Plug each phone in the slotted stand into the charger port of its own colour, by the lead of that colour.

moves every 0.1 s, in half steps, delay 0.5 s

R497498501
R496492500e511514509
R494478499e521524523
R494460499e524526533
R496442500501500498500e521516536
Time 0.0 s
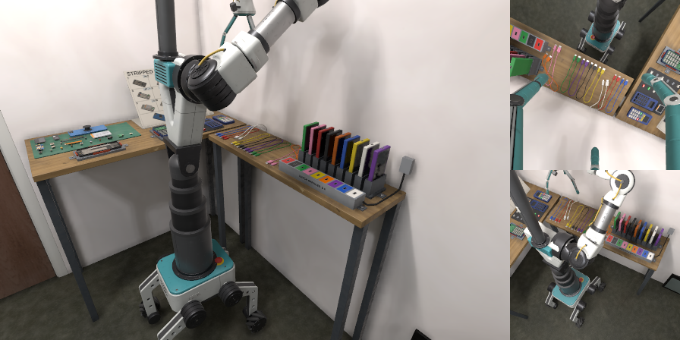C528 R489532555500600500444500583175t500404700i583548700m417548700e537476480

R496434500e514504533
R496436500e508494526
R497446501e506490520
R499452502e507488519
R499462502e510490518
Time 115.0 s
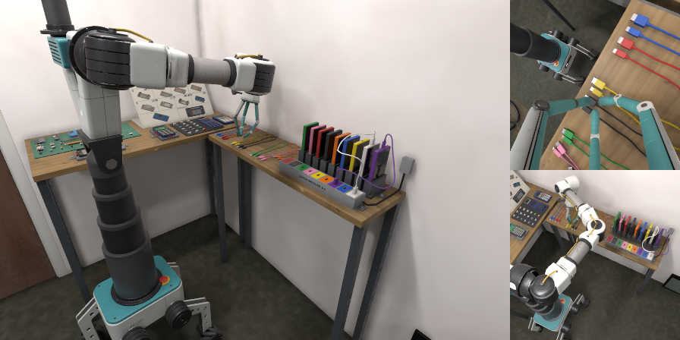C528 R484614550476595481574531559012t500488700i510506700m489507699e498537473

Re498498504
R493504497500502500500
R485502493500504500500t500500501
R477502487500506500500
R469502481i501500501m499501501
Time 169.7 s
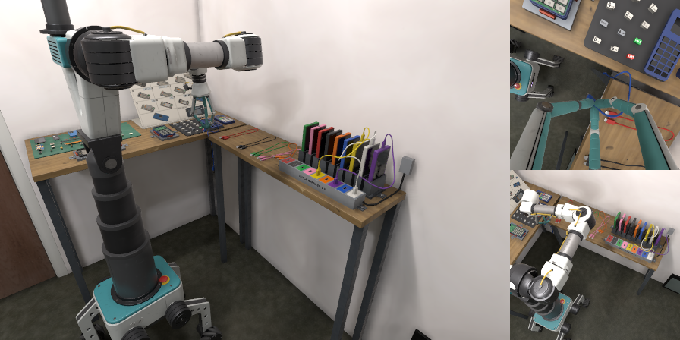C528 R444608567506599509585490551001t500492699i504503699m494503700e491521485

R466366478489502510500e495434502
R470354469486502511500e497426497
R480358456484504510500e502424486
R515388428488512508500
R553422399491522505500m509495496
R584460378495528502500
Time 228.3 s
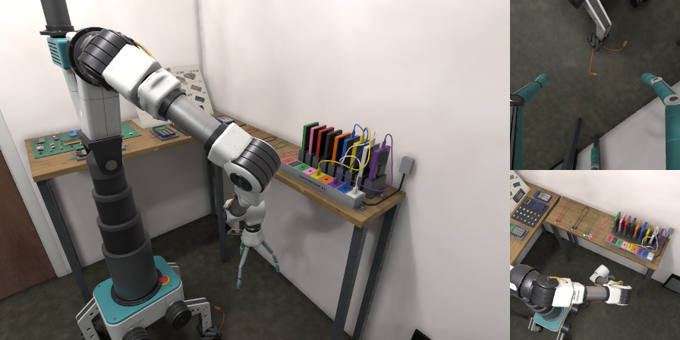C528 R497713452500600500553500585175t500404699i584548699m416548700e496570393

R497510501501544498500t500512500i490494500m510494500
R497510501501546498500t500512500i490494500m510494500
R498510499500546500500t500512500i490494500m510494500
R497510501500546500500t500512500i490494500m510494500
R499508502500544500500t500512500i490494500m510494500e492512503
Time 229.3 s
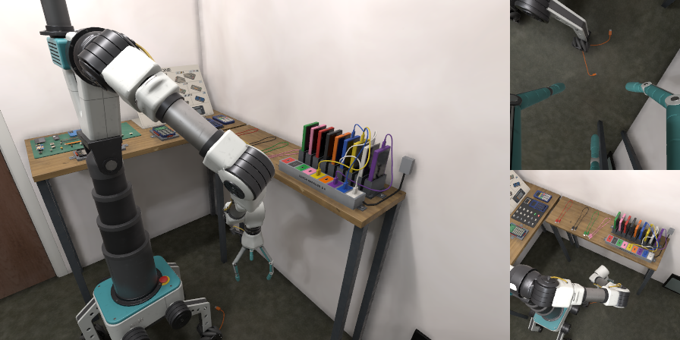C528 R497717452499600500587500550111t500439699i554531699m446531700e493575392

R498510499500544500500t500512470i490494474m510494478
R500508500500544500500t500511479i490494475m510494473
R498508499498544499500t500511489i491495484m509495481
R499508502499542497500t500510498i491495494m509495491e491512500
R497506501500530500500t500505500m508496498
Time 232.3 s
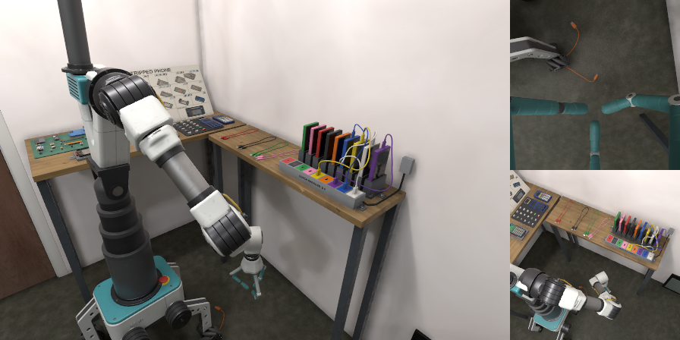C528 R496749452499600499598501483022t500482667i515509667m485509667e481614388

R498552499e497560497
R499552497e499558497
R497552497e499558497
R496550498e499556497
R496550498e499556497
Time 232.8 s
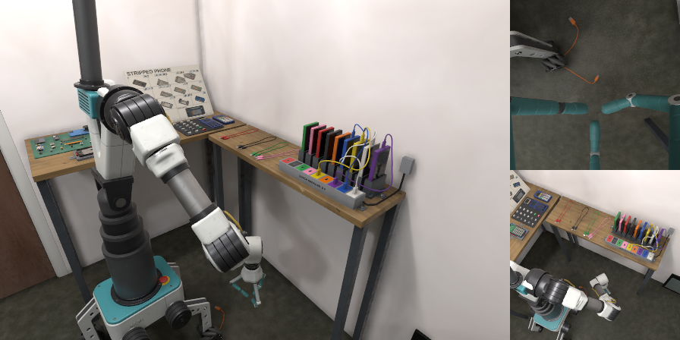C528 R496761452498600499598502483022t500482667i515509667m485509667e480626387

R497548501e501556498
R498550499e500558500
R500550500e498558499
R500548500e499556497
R497550501e498556499
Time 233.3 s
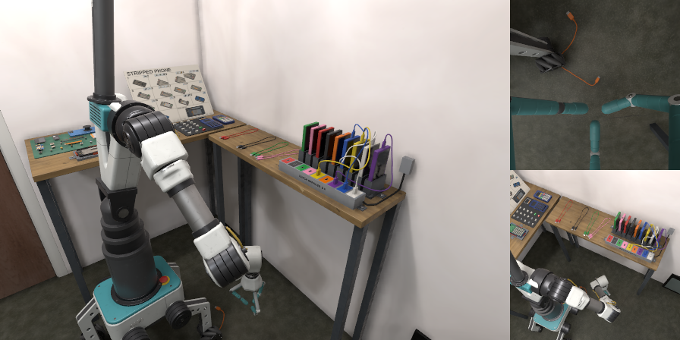C528 R496772451498600499598501483022t500482667i515509667m485509667e480638386

R498548499e501554498
R498550499e497558501
R498550499e498558499
R500552500e496560500
R500550500e497558501
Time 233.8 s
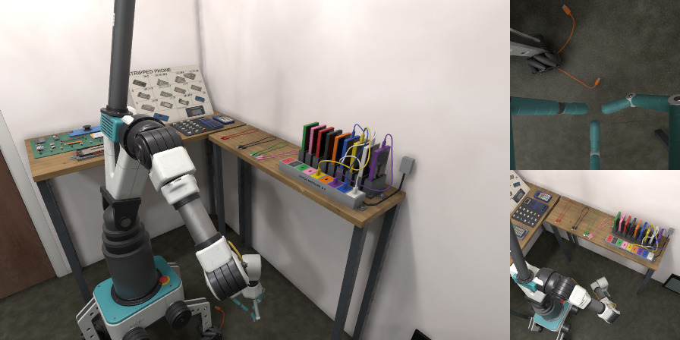C528 R495783452498600499598502483022t500482667i515509667m485509667e479650386

R502550501e496558500
R499548502e496558500
R501550503e491560500
R501550503e488560501
R503546503501500498500e488558501
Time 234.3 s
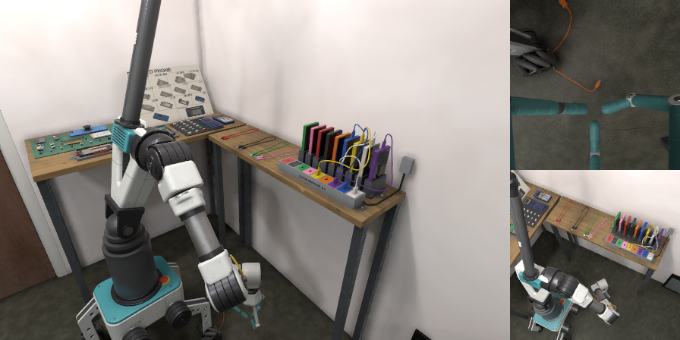C528 R495794451498600499598502483022t500482667i515509667m485509667e479661385

R503538503e490554498
R505528504e488546497
R505520502e485536500
R505510504501500498500e482524501
Re484514501
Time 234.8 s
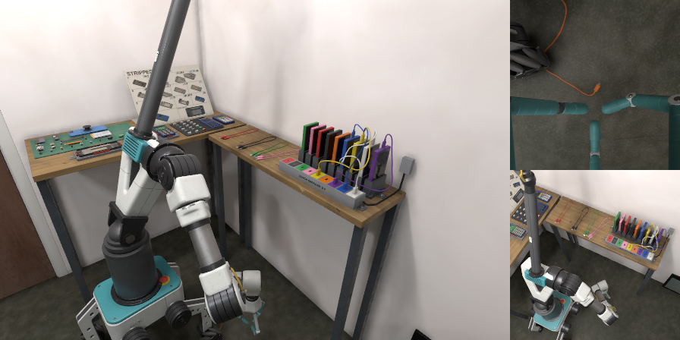C528 R496805452498600499598502483022t500482667i515509667m485509667e477673385

R499500502
hold
hold
R499504497
R499524497501500498500
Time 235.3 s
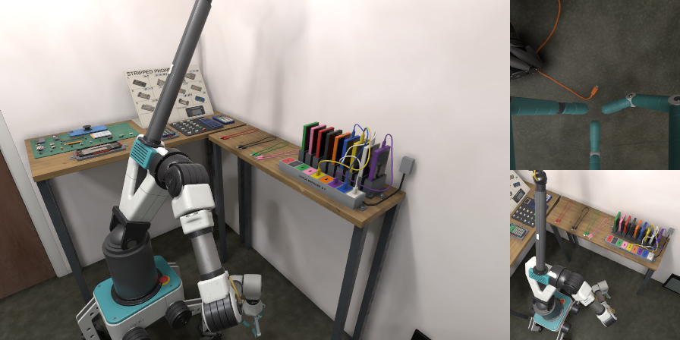C528 R497809453499600499599501483022t500482667i515509667m485509667e474680384

R500550496
R500570496
R500578496
R500580496
R500580496
R500578496501500498500e489536554
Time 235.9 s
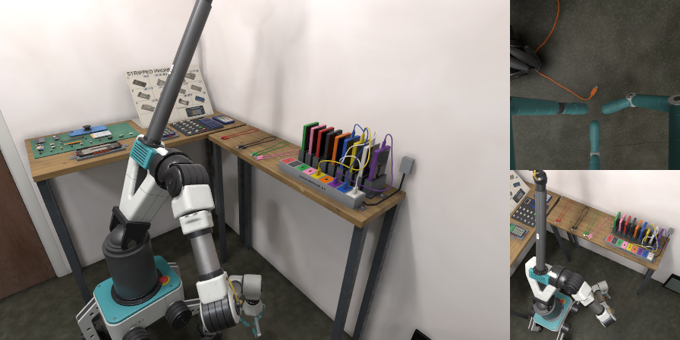C528 R497811453500600500598500483022t500482667i515509667m485509667e472682386

R500572496e491534553
R500548496e495524540
R499524497e498514523
R498506499
hold
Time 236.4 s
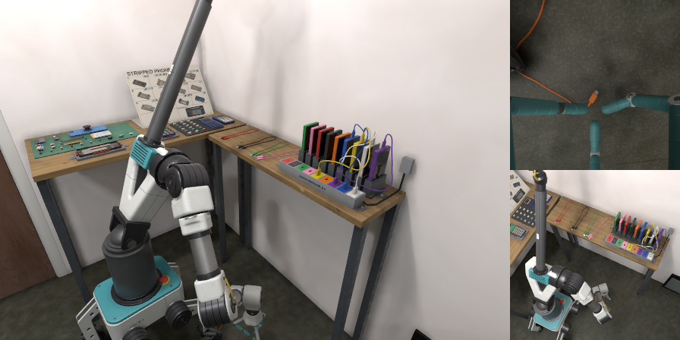C528 R497828452500600500598500483022t500482667i515509667m485509667e469690396

hold
hold
hold
hold
R501500498
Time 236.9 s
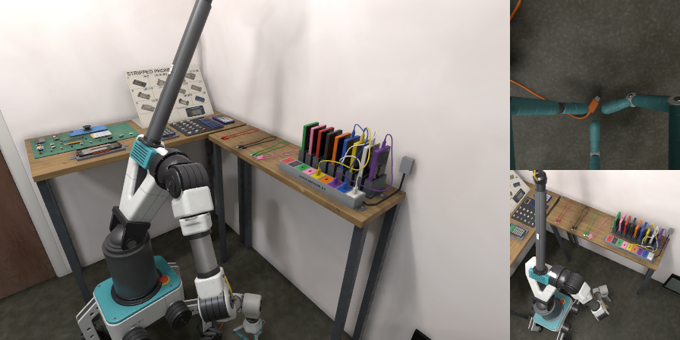C528 R497836451500600500598500483022t500482667i515509667m485509667e468693400

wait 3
R500504500
R500512500500502500500
R500516500
R500518500
R499516502
R499514502
R500512500
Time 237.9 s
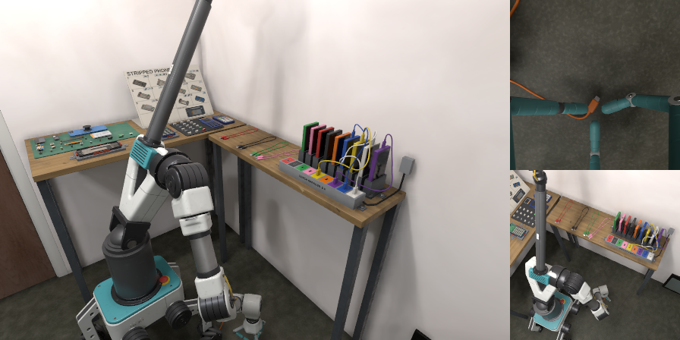C528 R498837451500600500598500483022t500482667i515509667m485509667e468693401

R500510500
hold
R500502500
hold
hold
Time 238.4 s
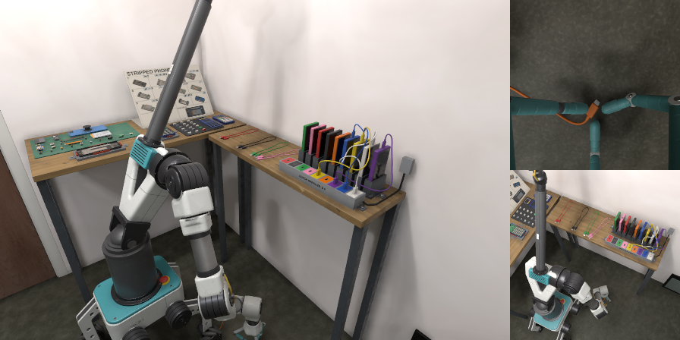C528 R498841451500600500598500482022t500482667i515509667m485509667e467695405

hold
R500498500t500505500i496497500m504498500
R498500499
Rt500505500i496497500m504497500
Rt500501500i499499500m501499500
Rt500503498i497498498m503497498
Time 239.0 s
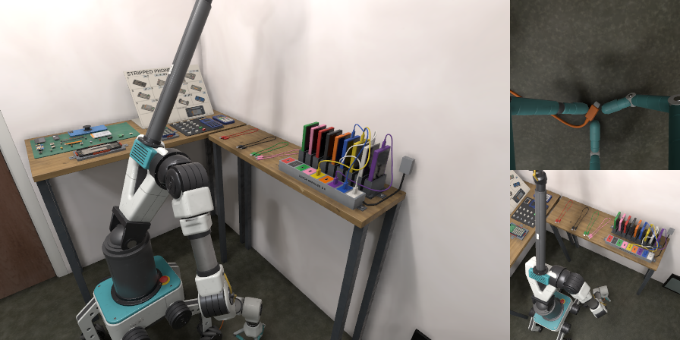C528 R498842451500600500598500482022t500482667i515509667m485509667e467696406

Ri496497497m504497497
Rt500504498i495496497m505496497
Rm503497498
R500498500
hold
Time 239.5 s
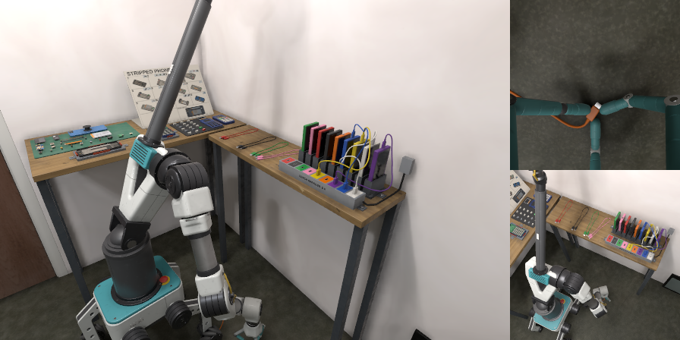C528 R498842451500600500598500482015t500486667i512508668m488508668e467696406

hold
R500494500
R500490500
R500484500
R499480502t500503499i498498499m503498499
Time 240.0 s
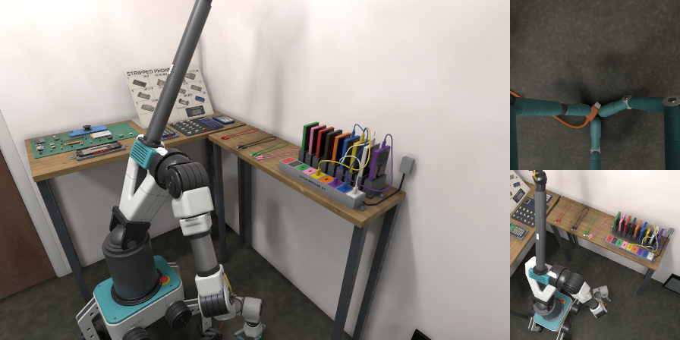C528 R498842451500600500598500482011t500487667i509507666m491507666e467696406

R500476500
R498474499
R501474498
R500472500
R500474500
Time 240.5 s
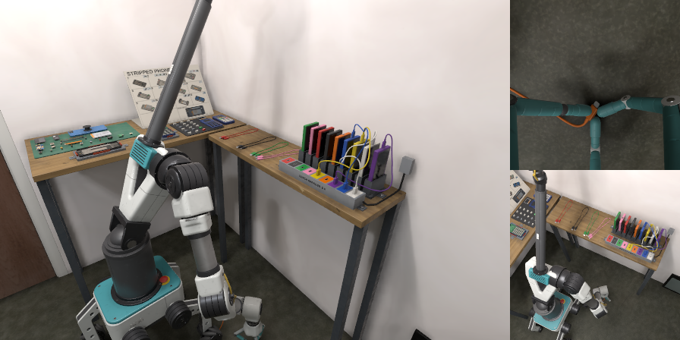C528 R498840451500600500598500482009t500488666i508506666m491506665e467695404

R498474499
hold
R500488500
hold
hold
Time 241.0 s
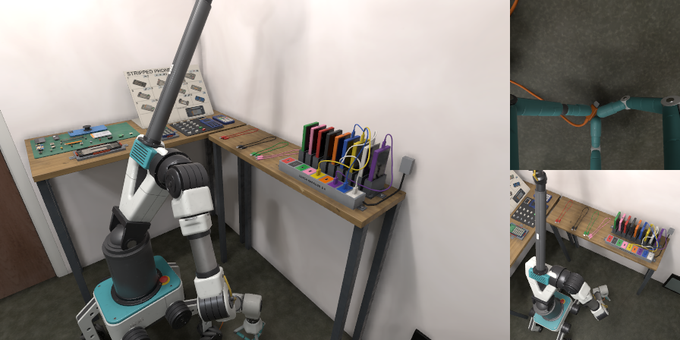C528 R498835451500600500598500482008t500488667i508506665m493506665e468693400

hold
R499486506
R499472513
R499462517e515490487
R499458517
R499458517
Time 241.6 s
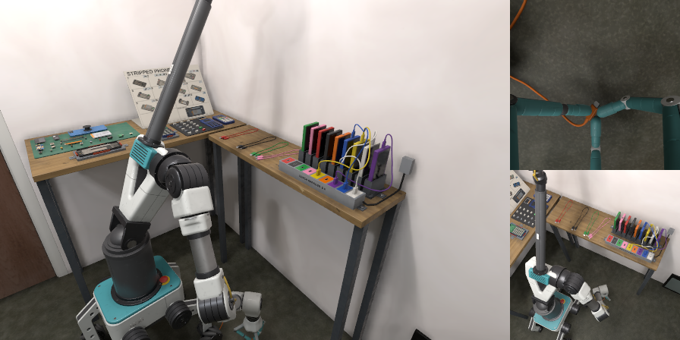C528 R498833451500600500598500482008t500488667i508506665m493506665e468692398

R499458517
R497458516
R498456514
R498448519
R498440519
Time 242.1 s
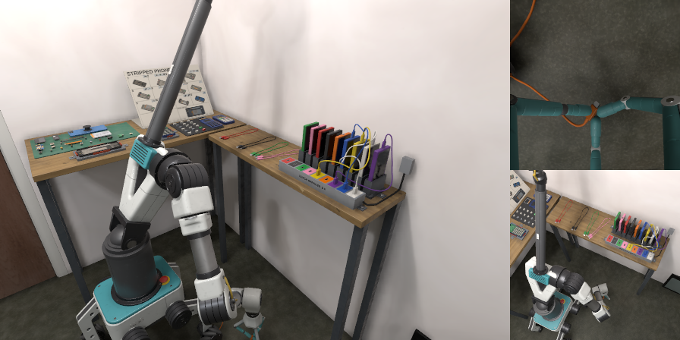C528 R498828454500600500598500482008t500488667i508506665m493506665e470690395

R498434519
R499432517
R498430519e519480482
R499430517e521478483
R498430519
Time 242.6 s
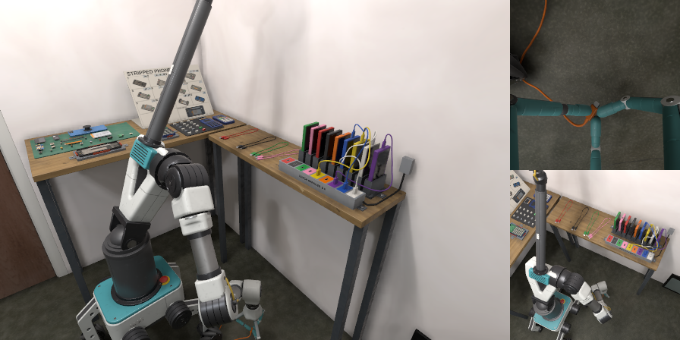C528 R497819458500600500598500482008t500488667i508506665m493506665e471687392

R499430517
R499430517
R497430516
R499430517
R499436517
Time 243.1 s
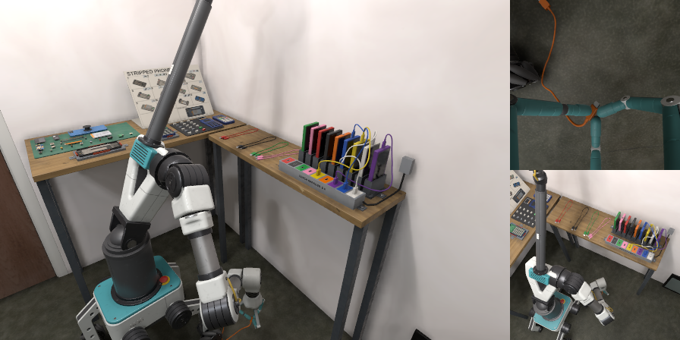C528 R497805461500600500598500482008t500488667i508506665m493506665e474682387

R499454513
hold
hold
hold
hold
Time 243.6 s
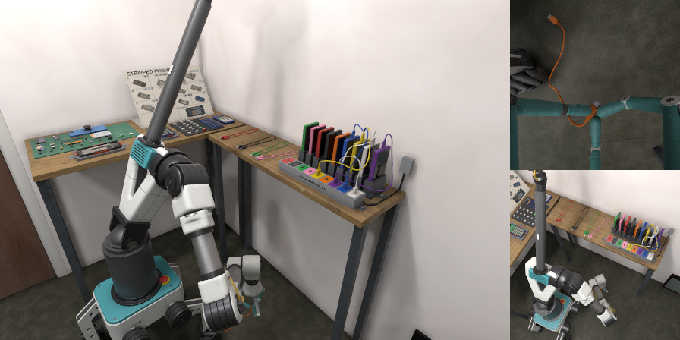C528 R497790465500600500598500482008t500488667i508506665m493506665e476679384

R500496500
R502490501
R503480503e490494502
R503470503e481488502
R503460503501500498500e474482504
R502454501e474474504
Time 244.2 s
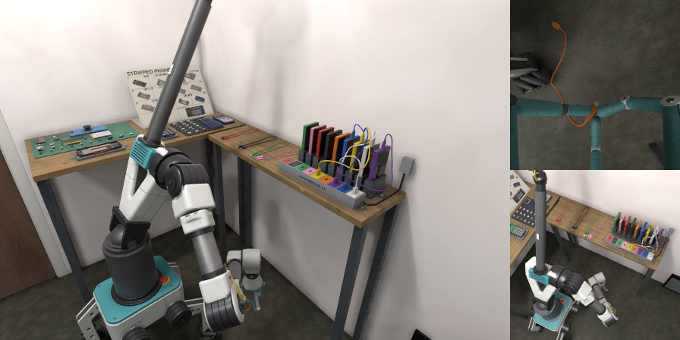C528 R497786466500600500598500482008t500488667i508506665m493506665e477678384

R499446502e474468504
R501436503e475462502
R501430503e478458501
R500432500500500500500e478458501
R500438500e481458502
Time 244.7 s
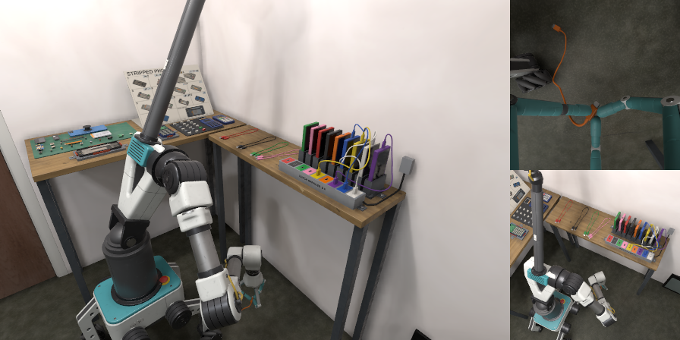C528 R498780467501600501598499482008t500488667i508506665m493506665e473675384

R500444500e483458503
R498446499e483458503
R497442501e483456503
R498440499e485454504
R500440500e485454504
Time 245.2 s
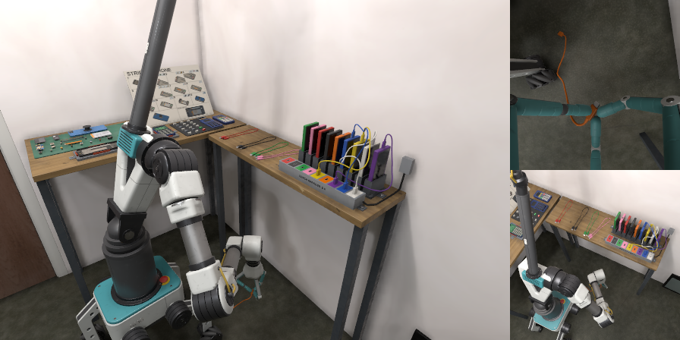C528 R499767467501600501598499482008t500488667i508506665m493506665e468667384

R498444499e485454504
R497444501e485454504
R498442499e486452502
R498442499e488452503
R498444499e488454503
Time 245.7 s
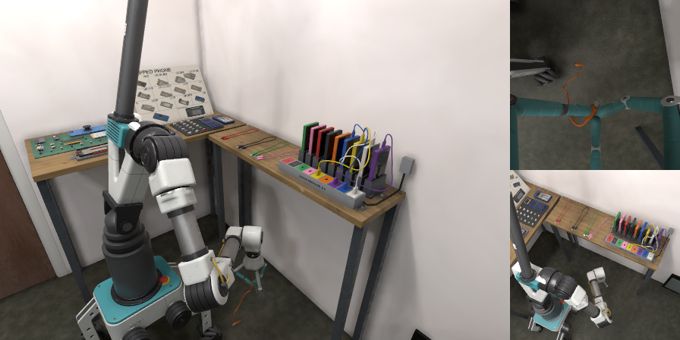C528 R499755467501600501598499482008t500488667i508506665m493506665e465658385

R498446499e487456505
R498446499e487456505
R498446499e488454503
R498444499e489452504
R498446499e489452504
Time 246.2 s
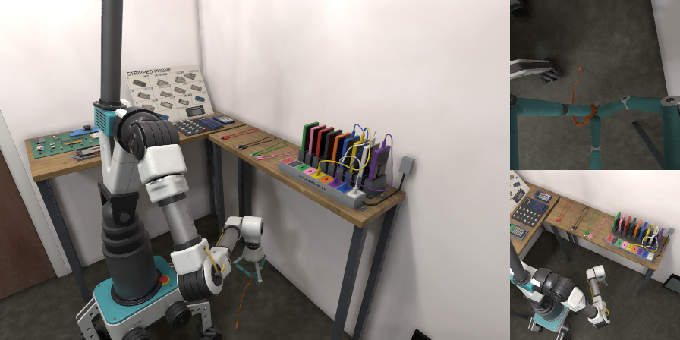C528 R498744467501600501598499482008t500488667i508506665m493506665e462648385

R497444501e489452504
R496446500e489454506
R496448498e489454506
R496448498e489452506
R496444498e489450504
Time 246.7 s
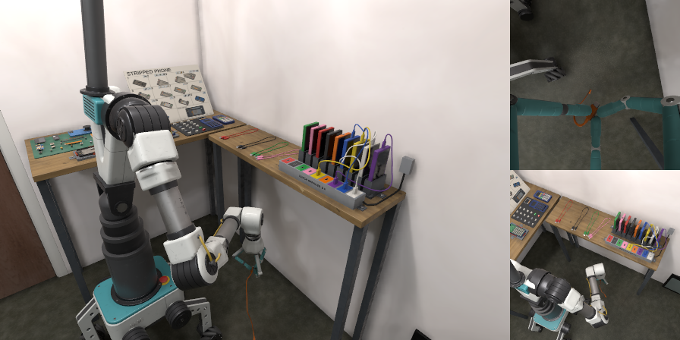C528 R498733467501600501598499482008t500488667i508506665m493506665e459638386

R496442498e489450506
R496442498e489450506
R498444499e489450506
R498444499499500502500e490450507
R498444499e488452508
